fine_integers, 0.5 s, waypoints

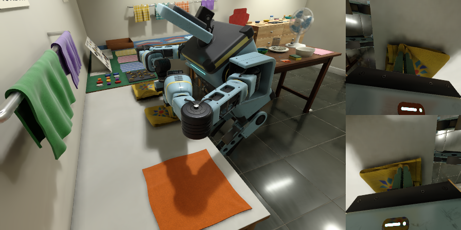R 341 -73 829, 0 12 -99, -100 0 0, 4. L 338 69 828, 0 -12 -99, 100 1 0, 5. Base. Camera 586 809 1349, -25 -79 -56, -94 33 -5
34089,-7346,82892,-21582,21607,1302,368,33803,6899,82783,21565,21684,-1300,477,0,0,0

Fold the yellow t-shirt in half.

34910,-7425,82492,-21605,21561,1322,1596,34623,6820,82383,21656,21634,-1286,1584,-46,7,1
